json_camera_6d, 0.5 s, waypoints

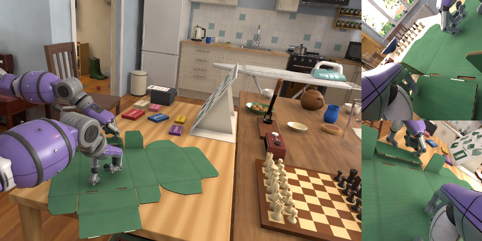R -220 165 752, -11 92 37, 40 -30 86, 29, tips 17 16 107, 16 77 108, 6 43 75, -10 40 66. L -269 70 950, 11 87 49, -95 -5 29, 30, tips 12 -16 107, 16 -78 108, 6 -44 75, -10 -40 66. Base. Camera 1230, 11 -92 -36
{"right": {"position": [-0.220, 0.165, 0.752], "rotation": [-0.908, -0.243, 0.340, 0.404, -0.299, 0.865], "gripper": 0.029, "thumb": [0.017, 0.016, 0.107], "index": [0.016, 0.077, 0.108], "middle": [0.006, 0.043, 0.075], "ring": [-0.010, 0.040, 0.066]}, "left": {"position": [-0.269, 0.070, 0.950], "rotation": [-0.278, 0.496, -0.822, -0.955, -0.048, 0.294], "gripper": 0.030, "thumb": [0.012, -0.016, 0.107], "index": [0.016, -0.078, 0.108], "middle": [0.006, -0.044, 0.075], "ring": [-0.010, -0.040, 0.066]}, "base": [0.000, 0.000, 0.000]}

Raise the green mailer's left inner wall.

{"right": {"position": [-0.223, 0.172, 0.754], "rotation": [-0.908, -0.246, 0.338, 0.402, -0.290, 0.868], "gripper": 0.031, "thumb": [0.018, 0.016, 0.107], "index": [0.015, 0.080, 0.110], "middle": [0.006, 0.043, 0.075], "ring": [-0.010, 0.040, 0.067]}, "left": {"position": [-0.245, 0.041, 0.883], "rotation": [-0.274, 0.492, -0.827, -0.956, -0.046, 0.289], "gripper": 0.014, "thumb": [0.016, -0.027, 0.105], "index": [0.018, -0.066, 0.104], "middle": [0.006, -0.044, 0.072], "ring": [-0.010, -0.040, 0.063]}, "base": [0.000, 0.000, 0.000]}
